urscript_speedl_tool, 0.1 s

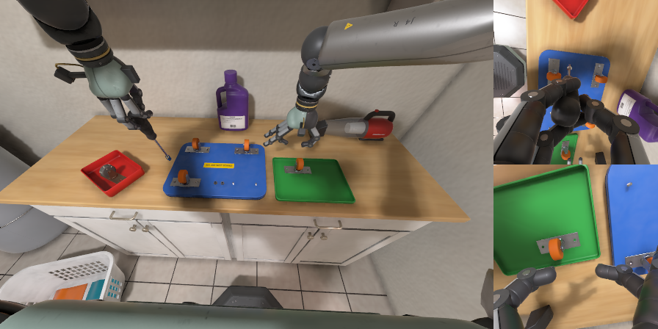R 169 385 448, -1 100 1, -98 -1 18, 44, tips 0 -32 129, 23 100 132, 0 30 131, -23 102 130. L -286 234 393, -4 97 25, -3 -26 97, 24, tips 0 10 144, 23 -3 147, 0 -31 146, -23 11 140. Base. Camera 542, 0 74 68, 100 0 0

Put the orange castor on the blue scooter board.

speedl(in_tool([-0.040, -0.104, 0.131, -0.02, 0.00, -0.32]), a=5) # right
rq_move(166) # right
set_thumb([0.000, 0.000, 0.000]) # right
set_index([0.000, 0.000, 0.000]) # right
set_middle([0.000, 0.000, 0.000]) # right
set_ring([0.000, 0.000, 0.000]) # right
speedl(in_tool([-0.004, 0.001, -0.001, 0.00, 0.00, 0.00]), a=5) # left
rq_move(237) # left
set_thumb([0.000, 0.000, 0.000]) # left
set_index([0.000, 0.000, 0.000]) # left
set_middle([0.000, 0.000, 0.000]) # left
set_ring([0.000, 0.000, 0.000]) # left
set_base([0.000, 0.000, 0.00])
